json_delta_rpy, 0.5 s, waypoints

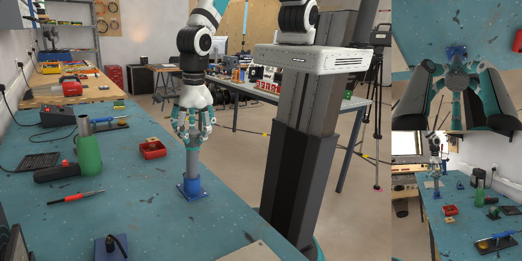R 580 160 191, 0 0 -100, -87 -50 0, 46, tips 0 -30 146, 29 -9 146, 18 26 146, -19 25 147, -29 -10 146. Camera 878 736 468, -44 -82 -37, -89 46 2

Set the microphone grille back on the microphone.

{"arm": {"position": {"x": 0.6, "y": 0.0, "z": -1.3}, "rotation": {"roll": 0.3, "pitch": -0.1, "yaw": 23.9}, "grip": 0.33, "thumb": {"thumb_x": 0.0, "thumb_y": -3.9, "thumb_z": 0.0}, "index": {"index_x": 3.8, "index_y": -1.2, "index_z": -0.1}, "middle": {"middle_x": 2.3, "middle_y": 1.8, "middle_z": 0.1}, "ring": {"ring_x": -1.8, "ring_y": 2.3, "ring_z": 0.0}, "little": {"little_x": -2.9, "little_y": -1.3, "little_z": 0.1}}}
